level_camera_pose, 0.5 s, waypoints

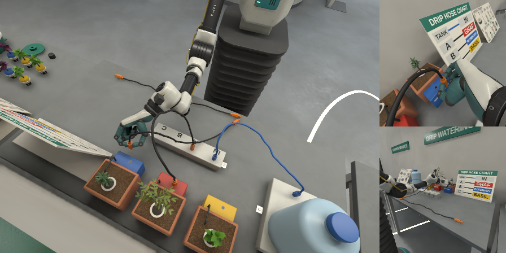R -150 575 279, -6 60 -80, -100 -6 3, 4, tips 17 33 106, 18 59 108, 7 45 63, -10 43 56, -22 42 51. Base. Camera 681, 7 83 55, 100 -9 0
R462644320494560420400494503004t500500500i500500500m500500500r500500500l500500500 B500500500

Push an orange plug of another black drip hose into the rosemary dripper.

R462644315495561421400496503000t500506497i502492496m500500501l501499500
